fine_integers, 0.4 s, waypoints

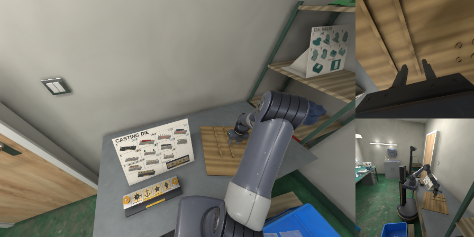R 530 -137 73, 0 0 -100, 14 -99 0, 40. Base. Head 9 45. Camera 22 166 765, 70 11 -71, 16 -99 0
52965,-13656,7334,31300,2230,42,4013,0,0,0,1558,7846

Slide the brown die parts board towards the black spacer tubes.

53133,-13768,3609,31300,2093,-107,2805,-18,-2,4,1568,7845
